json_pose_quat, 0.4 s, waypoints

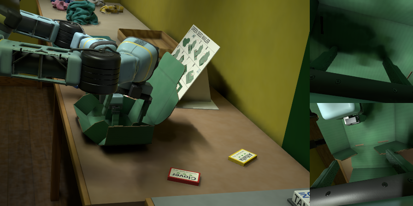R 513 -109 106, -24 0 -97, 97 2 -24, 109. L 511 32 15, 2 0 -100, 1 -100 0, 106. Base. Camera 186 -1386 660, 30 89 -36, 95 -27 12
{"right": {"position": [0.513, -0.109, 0.106], "rotation": [0.089, -0.696, -0.707, 0.086], "gripper": 0.109}, "left": {"position": [0.511, 0.032, 0.015], "rotation": [0.001, 1.000, 0.003, 0.009], "gripper": 0.106}, "base": [0.000, 0.000, 0.000]}

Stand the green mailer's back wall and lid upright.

{"right": {"position": [0.495, -0.110, 0.080], "rotation": [0.054, -0.688, -0.722, 0.050], "gripper": 0.105}, "left": {"position": [0.510, 0.033, 0.003], "rotation": [0.006, 1.000, 0.002, 0.006]}}
